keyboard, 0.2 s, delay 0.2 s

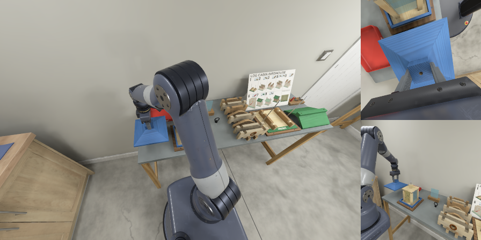R -183 558 438, 1 100 0, 19 0 -98, 48. Base. Head -12 50. Camera 756, 0 77 64, 100 0 0

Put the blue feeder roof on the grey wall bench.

> f43 x10
